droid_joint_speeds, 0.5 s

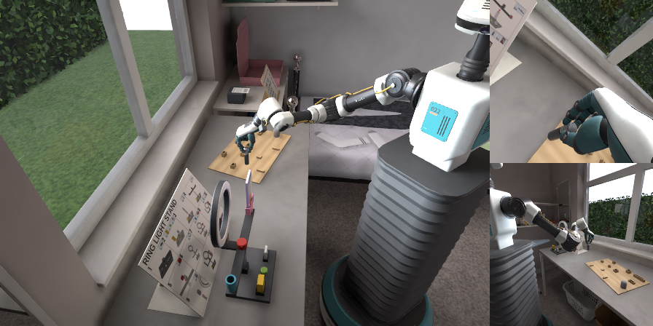R joints 8 51 101 24 -81 48, 451 -538 214, 0 -1 -100, 75 -66 0, 9, tips 16 33 125, 23 56 126, 2 58 126, -10 40 66, -22 39 59. Torso joints 451. Base. Camera 984 397 1002, -38 -68 -63, -85 52 -4

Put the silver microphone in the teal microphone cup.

[-0.11, 0.11, 0.05, 0.07, 0.08, 0.10, 1.00, 0.000, 0.000, 0.000, 0.000, 0.000, 0.000, 0.000, 0.000, 0.000, 0.000, 0.000, 0.000, 0.000, 0.000, 0.000, 0.000, 0.140, 0.083, 0.306]
